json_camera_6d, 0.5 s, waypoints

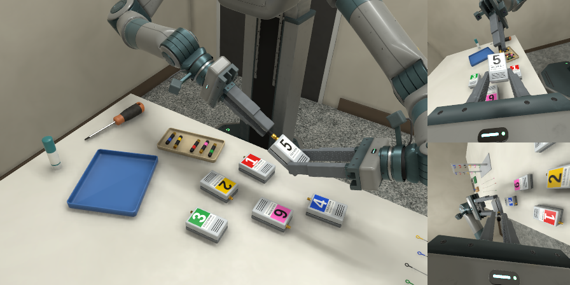R 110 -34 846, 72 69 -10, -19 34 92, 18. L 180 40 820, -82 1 58, 52 -43 74, 49. Camera 702, 0 -76 -65
{"right": {"position": [0.110, -0.034, 0.846], "rotation": [-0.669, 0.644, -0.370, -0.187, 0.336, 0.923], "gripper": 0.018}, "left": {"position": [0.180, 0.040, 0.820], "rotation": [-0.257, -0.902, -0.347, 0.518, -0.432, 0.739], "gripper": 0.049}}

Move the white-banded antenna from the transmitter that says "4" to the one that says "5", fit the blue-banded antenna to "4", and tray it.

{"right": {"position": [0.110, -0.034, 0.845], "rotation": [-0.352, 0.236, -0.906, -0.601, 0.685, 0.412], "gripper": 0.019}, "left": {"position": [0.180, 0.038, 0.820], "rotation": [-0.259, -0.901, -0.349, 0.517, -0.434, 0.738], "gripper": 0.039}}
